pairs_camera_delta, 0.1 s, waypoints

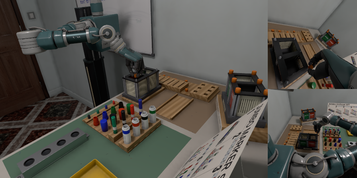R 9 -73 849, 9 88 46, 99 -1 -16, 8, tips 15 33 124, 23 56 125, 6 57 125, -10 42 57, -21 41 51. Base. Camera 490, -8 -88 -46

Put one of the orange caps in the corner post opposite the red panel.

position x=+0 y=+3 z=+1 rotation rx=-0.1 ry=-0.4 rz=+0.1 grip=-8 thumb thumb_x=+0 thumb_y=+9 thumb_z=-3 index index_x=-1 index_y=-4 index_z=-1 middle middle_x=+0 middle_y=-5 middle_z=-2 ring ring_x=+0 ring_y=-1 ring_z=+1 little little_x=+0 little_y=-1 little_z=+2 | base forward=+1 left=+0 turn_left=+0.0
